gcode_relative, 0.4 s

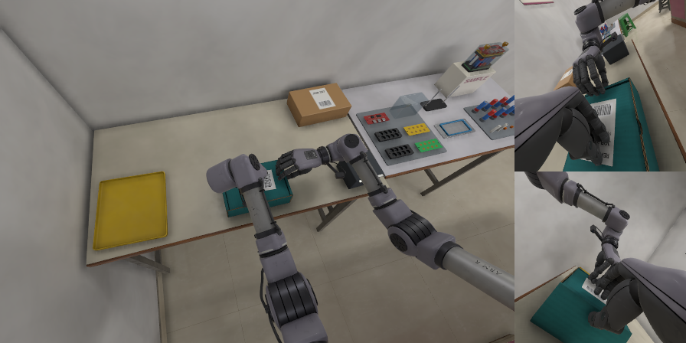R 648 -90 899, 18 62 -77, 20 74 64, 29, tips 14 23 125, 22 67 126, 5 67 125, -13 68 122, -33 68 109. L 667 18 902, 4 -3 -100, -19 98 -3, 4, tips -7 -16 123, 19 -30 116, 5 -41 120, -11 -47 122, -28 -48 109. Base. Camera 386 223 1634, 39 -29 -88, -51 -86 5

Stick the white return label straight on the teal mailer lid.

T1 G91 G1 X0.0 Y0.0 Z0.0 A0.0 B0.0 C0.0 S13.8
T1 M100 (thumb) -3.2 0.3 0.0
T2 G91 G1 X0.0 Y0.0 Z0.0 A0.0 B0.0 C0.0 S0.4
